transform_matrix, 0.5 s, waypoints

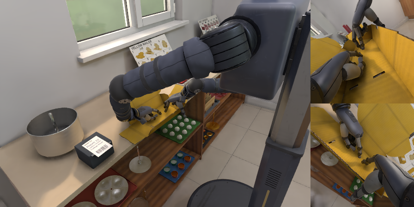R 409 -43 804, 6 -5 -100, 99 10 6, 96, tips 15 -12 123, 24 102 126, 6 106 125, -10 40 66, -21 39 60. L 500 50 765, -2 -38 -92, 2 92 -38, 0, tips 33 -78 95, 29 -110 122, 5 -40 64, -10 -37 59, -22 -37 54. Base. Camera -120 715 1433, 56 -64 -52, -78 -62 -8
right matrix: -0.100 0.993 0.063 0.409 0.993 0.104 -0.054 -0.043 -0.060 0.057 -0.997 0.804; gripper: 0.096; thumb: 0.015 -0.012 0.123; index: 0.024 0.102 0.126; middle: 0.006 0.106 0.125; ring: -0.010 0.040 0.066; little: -0.021 0.039 0.060
left matrix: -1.000 0.018 -0.019 0.500 0.024 0.925 -0.380 0.050 0.011 -0.381 -0.925 0.765; gripper: 0.000; thumb: 0.033 -0.078 0.095; index: 0.029 -0.110 0.122; middle: 0.005 -0.040 0.064; ring: -0.010 -0.037 0.059; little: -0.022 -0.037 0.054
base: 0.000 0.000 0.000

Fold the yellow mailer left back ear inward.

right matrix: -0.104 0.994 -0.017 0.435 0.992 0.103 -0.067 -0.044 -0.064 -0.024 -0.998 0.785; index: 0.024 0.106 0.124; middle: 0.006 0.107 0.126; little: -0.021 0.039 0.059
left matrix: -1.000 0.028 -0.014 0.498 0.031 0.941 -0.338 0.055 0.004 -0.339 -0.941 0.752; thumb: 0.033 -0.076 0.096; index: 0.028 -0.087 0.126; middle: 0.006 -0.039 0.064; little: -0.021 -0.038 0.054
base: 0.000 0.000 0.001
